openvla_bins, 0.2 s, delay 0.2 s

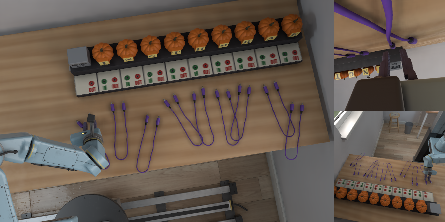R -275 48 1174, -19 -60 78, -97 23 -6, 22. Base. Camera 1200, 0 -15 -99

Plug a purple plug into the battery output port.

127 125 131 128 128 128 77 128 128 128
